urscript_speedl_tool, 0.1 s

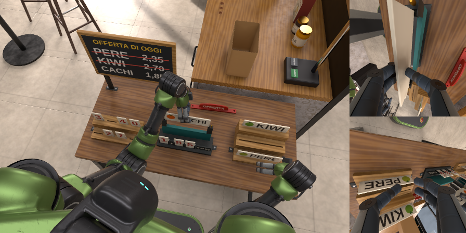R 345 985 279, -41 83 37, -91 -40 -10, 26, tips 0 -22 145, 12 21 146, -12 21 146. L 35 942 484, 18 91 -37, 25 32 91, 0, tips 0 2 141, 12 -12 147, -12 -13 147. Base. Camera 1991, -2 89 46, 100 2 0

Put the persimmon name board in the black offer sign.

speedl(in_tool([0.000, 0.000, 0.000, 0.00, 0.00, 0.00]), a=5) # right
rq_move(202) # right
set_thumb([0.000, 0.000, 0.000]) # right
set_index([0.000, 0.000, 0.000]) # right
set_middle([0.000, 0.000, 0.000]) # right
speedl(in_tool([-0.007, 0.008, 0.012, 0.00, 0.00, 0.00]), a=5) # left
rq_move(255) # left
set_thumb([0.000, 0.000, 0.000]) # left
set_index([0.000, 0.000, 0.000]) # left
set_middle([0.000, 0.000, 0.000]) # left
set_base([0.000, 0.000, 0.00])
